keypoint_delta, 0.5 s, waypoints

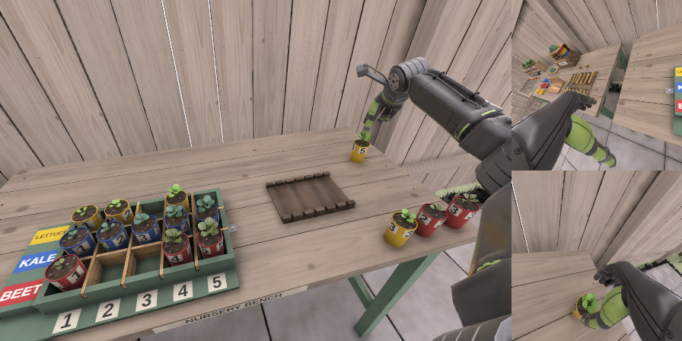R 357 335 665, -18 98 11, 50 0 86, 67, tips 15 5 124, 23 88 125, 6 88 125, -10 40 66, -22 39 60. L -556 246 21, 0 100 1, 87 0 -50, 96, tips 15 12 123, 21 -106 124, 4 -106 125, -13 -107 122, -28 -104 102. Base. Head -25 38. Camera 1284, 0 61 79, 100 0 0

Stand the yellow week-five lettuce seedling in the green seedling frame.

R498563492497500494501501502t500500500i500500500m500500500r500500500l501500500 B500500500
